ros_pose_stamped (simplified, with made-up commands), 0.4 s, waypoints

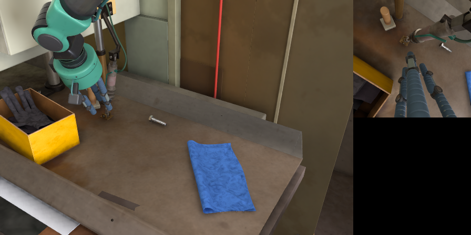R 554 -746 95, -21 -41 -89, -83 -41 39, 36. Camera 527 153 610, -17 -82 -54, -98 21 0
pose: {position: {x: 0.5537, y: -0.7455, z: 0.0951}, orientation: {x: 0.839, y: -0.489, z: 0.012, w: 0.238}}
gripper: {position: 0.0362}

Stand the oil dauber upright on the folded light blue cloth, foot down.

pose: {position: {x: 0.6025, y: -0.8245, z: 0.0717}, orientation: {x: 0.840, y: -0.486, z: 0.019, w: 0.241}}
gripper: {position: 0.0521}
